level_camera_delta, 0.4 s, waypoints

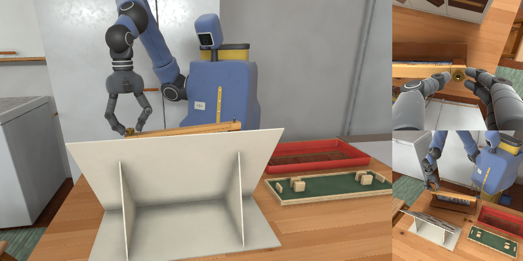R -219 241 736, 0 100 1, -97 0 -26, 30, tips 0 -27 176, 15 26 178, -15 26 178. Base. Camera 1283, -1 33 94, 100 2 0

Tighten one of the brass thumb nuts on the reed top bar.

R501500500500481500501t500501500i500499500m500500500 B500500500
